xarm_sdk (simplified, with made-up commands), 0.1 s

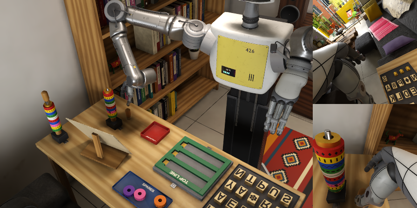R 297 -552 952, 33 -22 -92, -52 -85 1, 42, tips 12 11 134, 16 91 135, 6 47 80, -11 43 71. L 500 247 1339, 0 0 -100, -100 0 0, 104, tips 9 10 133, 25 -112 135, 6 -113 135, -11 -113 131. Base. Camera 1267 375 1990, -62 -46 -63, -55 83 -7
right.set_servo_cartesian([296.6, -552.3, 952.2, 179.1, -23.5, -31.0])
right.set_gripper_position(345)
right.move_thumb(12.0, 10.6, 133.9)
right.move_index(16.4, 90.6, 135.4)
right.move_middle(6.4, 47.2, 79.9)
right.move_ring(-10.6, 43.2, 71.3)
left.set_servo_cartesian([499.7, 247.0, 1339.1, 179.9, 0.1, -90.0])
left.set_gripper_position(850)
left.move_thumb(8.8, 9.9, 133.1)
left.move_index(24.9, -112.5, 134.8)
left.move_middle(6.5, -112.6, 135.3)
left.move_ring(-11.4, -113.2, 131.3)
base.move(0.0, 0.0, 0.0)

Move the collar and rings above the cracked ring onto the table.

right.set_servo_cartesian([300.6, -550.0, 963.6, 180.0, -31.3, -35.5])
right.set_gripper_position(342)
right.move_thumb(12.2, 11.3, 133.9)
right.move_index(16.5, 89.9, 135.4)
right.move_middle(6.2, 47.2, 79.5)
right.move_ring(-10.6, 43.2, 71.4)
left.set_servo_cartesian([499.5, 246.8, 1339.1, 179.9, 0.2, -90.0])
base.move(-0.1, 0.0, 0.0)
